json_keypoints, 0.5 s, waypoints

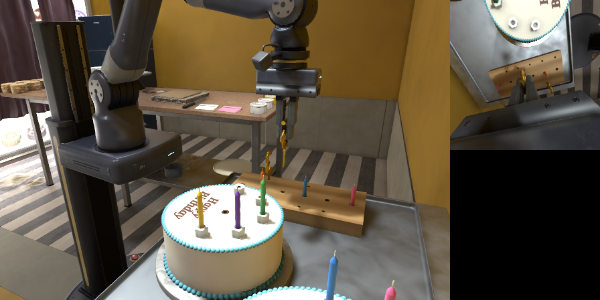R 606 -37 197, 0 -3 -100, -99 -12 0, 7. Base. Camera 825 -585 378, -52 78 -35, 84 54 -2
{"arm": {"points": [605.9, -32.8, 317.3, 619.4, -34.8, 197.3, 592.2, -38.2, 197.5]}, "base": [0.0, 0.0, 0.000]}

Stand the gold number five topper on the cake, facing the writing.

{"arm": {"points": [578.5, -187.0, 319.5, 590.4, -192.6, 199.6, 565.9, -195.7, 199.9]}}
